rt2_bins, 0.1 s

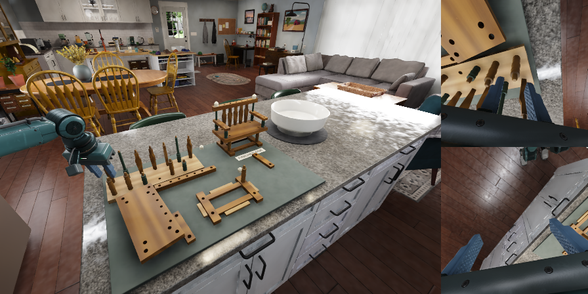R 337 -333 407, 0 0 -100, 0 100 0, 110. L 508 459 121, 26 4 -97, -17 98 0, 35. Base. Head 10 33. Camera 117 15 517, 83 15 -54, 17 -98 0

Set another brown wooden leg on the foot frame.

0 128 128 128 128 128 128 0 128 128 124 128 128 128 175 128 128 128 128 128
